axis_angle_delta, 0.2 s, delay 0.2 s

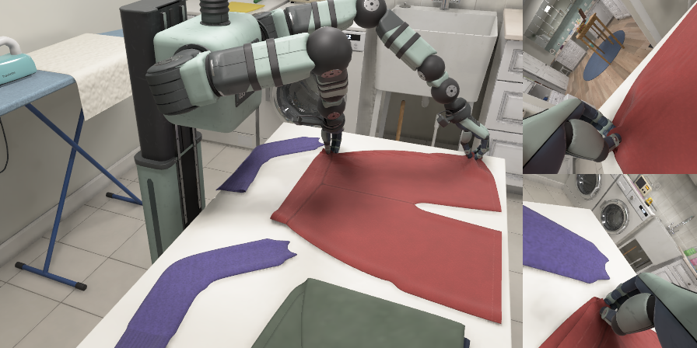R 286 193 12, 0 -3 -100, -8 100 -3, 0, tips 11 40 100, 15 50 104, 2 51 105, -10 47 103. L 661 305 13, 1 0 -100, -100 -7 -1, 0, tips 12 -38 101, 13 -51 105, 3 -50 104, -10 -46 102. Base. Camera 560 -979 640, -32 80 -51, 93 37 -1

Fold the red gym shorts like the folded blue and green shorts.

right position: 0.2 -0.1 -0.4; rotation: -0.97 -0.22 -0.11 0.5; thumb: 0.5 2.0 -1.2; index: 0.1 -1.8 -0.7; middle: 0.1 -0.9 -0.3; ring: 0.0 -0.2 0.0
left position: -0.2 0.1 -0.5; rotation: 0.24 0.97 0.03 0.6; gripper: 0.0; thumb: 0.4 -2.2 -1.2; index: 0.3 1.9 -0.8; middle: 0.1 0.9 -0.3; ring: 0.0 0.1 0.0
base: 0.0 0.0 0.0
